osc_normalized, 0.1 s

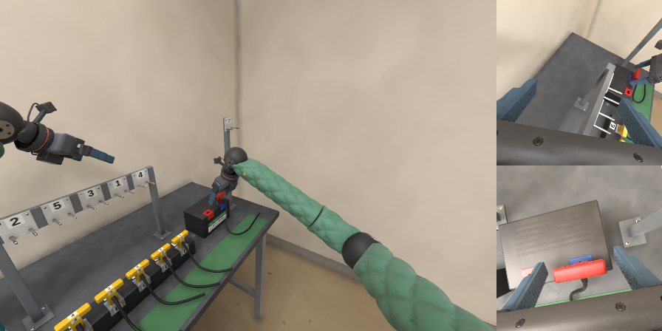R 896 16 127, 27 34 -90, 77 -64 -1, 90. L 750 368 368, 72 -31 -62, -37 -93 4, 110. Camera 155 -9 565, 92 -12 -37, -13 -99 0

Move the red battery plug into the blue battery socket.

[-0.016, -0.022, 0.057, -0.002, 0.003, -0.001, -0.68, 0.000, 0.000, 0.000, 0.000, 0.000, 0.000, -1.00]
